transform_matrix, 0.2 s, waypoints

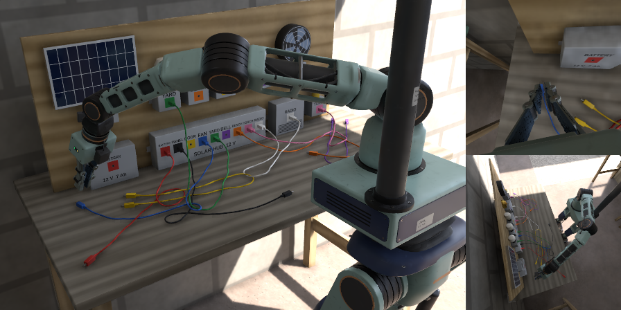R 612 511 79, 47 14 -87, 29 -96 0, 10. Base. Camera -566 803 684, 75 -50 -43, -56 -83 -3
matrix: 0.833 0.291 0.471 0.612 0.252 -0.957 0.144 0.511 0.492 -0.002 -0.870 0.079; gripper: 0.010
base: 0.000 0.000 0.000

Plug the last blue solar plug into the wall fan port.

matrix: 0.828 0.299 0.474 0.613 0.256 -0.954 0.154 0.520 0.499 -0.006 -0.867 0.048; gripper: 0.032
